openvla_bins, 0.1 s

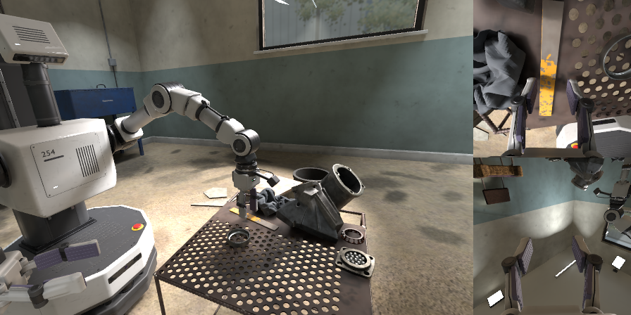R -223 156 331, 96 -14 25, -28 -27 92, 58. L 37 166 719, 5 95 29, -65 26 -72, 43. Camera 814, -6 -95 -30

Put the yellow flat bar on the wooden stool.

128 128 128 128 128 128 154 129 132 130 128 128 128 114
